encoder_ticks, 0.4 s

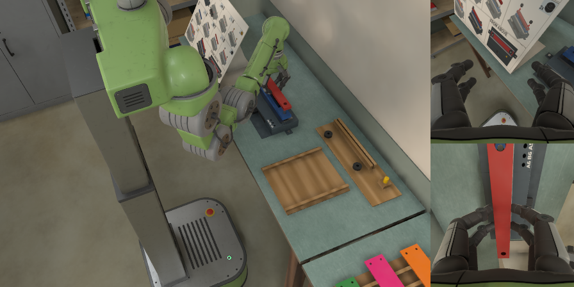R joints -41 15 52 41 126 140 -13, 468 140 962, 0 0 -100, -100 0 0, 23, tips 19 -20 145, 18 20 146, -18 20 145, -18 -20 146. L joints -44 -61 16 141 87 119 -42, 254 307 955, 50 61 -62, 77 -64 0, 101, tips 18 59 146, 18 -58 147, -18 -58 146, -18 59 147. Torso joints 758. Base. Camera -43 -822 1999, 16 60 -78, 93 -36 -8
1581,2221,2643,2518,3482,3640,1900,23,19,-20,145,18,20,146,-18,20,145,-18,-20,146,1547,1349,2225,3650,3043,3399,1575,101,18,59,146,18,-58,147,-18,-58,146,-18,59,147,758,0,0,2048

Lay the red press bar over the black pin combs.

1581,2221,2628,2525,3493,3626,1911,8,19,5,133,18,-16,127,-18,-15,127,-18,16,127,1546,1349,2225,3650,3043,3399,1575,101,18,58,146,18,-58,146,-18,-58,146,-18,59,147,758,0,0,2048
